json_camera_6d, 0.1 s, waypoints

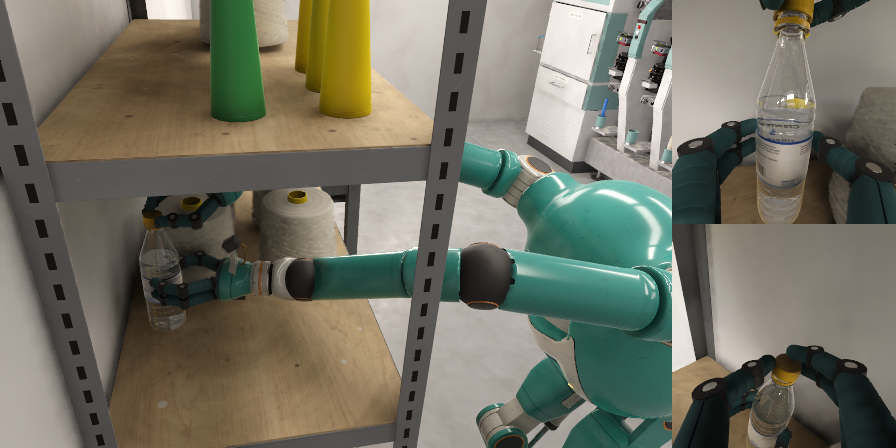R -282 -16 829, -79 47 -40, -62 -62 48, 18, tips 0 -17 143, 12 11 143, -12 24 147. L -287 88 888, -100 -3 -1, 1 -50 87, 51, tips 0 34 145, 12 -34 146, -12 -34 147. Camera 615, 3 -87 -48
{"right": {"position": [-0.282, -0.016, 0.829], "rotation": [0.028, -0.628, -0.778, -0.617, -0.623, 0.481], "gripper": 0.018, "thumb": [0.000, -0.017, 0.143], "index": [0.012, 0.011, 0.143], "middle": [-0.012, 0.024, 0.147]}, "left": {"position": [-0.287, 0.088, 0.888], "rotation": [0.029, -0.865, -0.501, 0.007, -0.501, 0.865], "gripper": 0.051, "thumb": [0.000, 0.034, 0.145], "index": [0.012, -0.034, 0.146], "middle": [-0.012, -0.034, 0.147]}}

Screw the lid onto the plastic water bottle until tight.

{"right": {"position": [-0.282, -0.014, 0.829], "rotation": [-0.016, -0.633, -0.774, -0.557, -0.637, 0.532], "gripper": 0.003, "thumb": [0.000, -0.015, 0.143], "index": [0.012, 0.015, 0.145], "middle": [-0.012, 0.012, 0.144]}, "left": {"position": [-0.287, 0.089, 0.889], "rotation": [0.027, -0.865, -0.501, 0.002, -0.502, 0.865], "gripper": 0.037, "thumb": [0.000, 0.017, 0.141], "index": [0.012, -0.021, 0.144], "middle": [-0.012, -0.021, 0.144]}}
